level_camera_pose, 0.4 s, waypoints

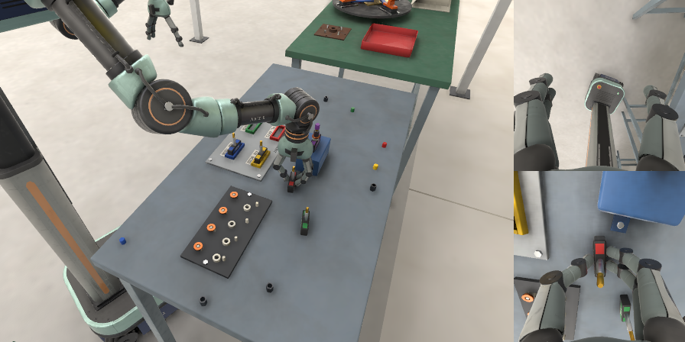R 97 661 644, 0 100 0, 98 0 -20, 16, tips 0 -16 146, 12 18 147, -12 16 147. L -354 518 1249, 0 100 0, 87 0 -50, 126, tips 0 75 145, 12 -74 147, -12 -74 147. Base. Camera 1512, 0 70 71, 100 0 0
R524665411500600500598500480016t500500500i500500500m500500500 L412630562500600500587500450126t500500500i500500500m500500500 B500500500

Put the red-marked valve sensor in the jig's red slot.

R524663412500600500598500480001t500511495i500492497m500491497 L411630562501600499587499450126
